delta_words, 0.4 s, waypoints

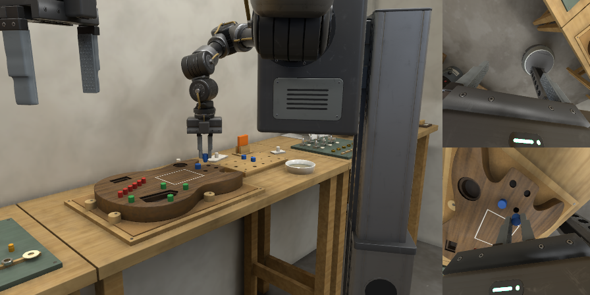R -56 324 1220, 0 100 0, 100 0 -1, 18. L -187 39 459, 0 100 0, 23 0 97, 110. Base. Camera 443, 0 24 97, 100 1 0

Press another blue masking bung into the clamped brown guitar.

R down 29 close 9 B500500500
